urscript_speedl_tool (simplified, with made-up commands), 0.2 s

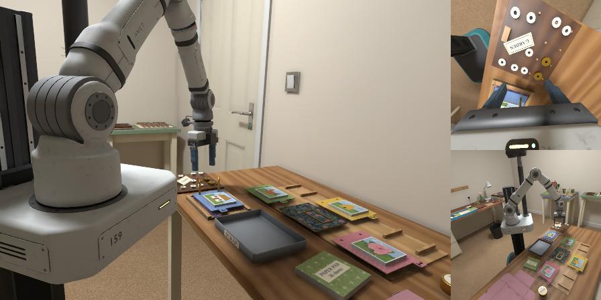R -63 272 978, 5 100 -4, 58 0 82, 82. Base. Camera 363, 1 22 98, 100 -4 0

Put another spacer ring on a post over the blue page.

speedl(in_tool([0.151, 0.102, 0.018, -0.06, 0.12, -0.72]), a=5)
rq_move(65)
set_base([0.000, 0.000, 0.00])
